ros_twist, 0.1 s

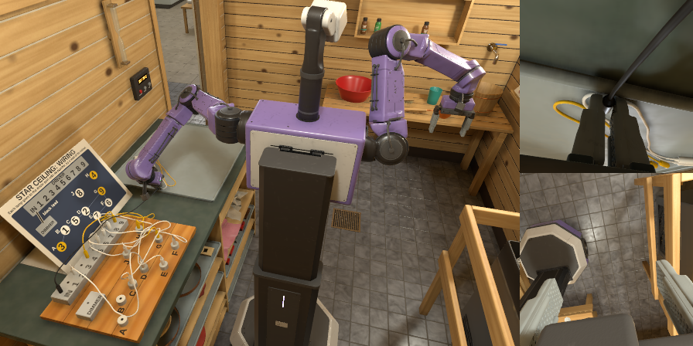R 348 -472 361, 0 0 -100, 0 -100 0, 94. L 155 617 32, 54 4 -84, -7 100 0, 10. Base. Camera -877 -84 1023, 76 19 -62, 24 -97 1

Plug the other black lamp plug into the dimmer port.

right_twist: {linear: {x: 0.000, y: 0.000, z: 0.000}, angular: {x: 0.00, y: 0.00, z: 0.00}}
right_gripper: {position: 0.094}
left_twist: {linear: {x: 0.000, y: 0.000, z: 0.000}, angular: {x: 0.00, y: 0.00, z: 0.00}}
left_gripper: {position: 0.000}
cmd_vel: {linear: {x: 0.000, y: 0.000}, angular: {z: 0.00}}
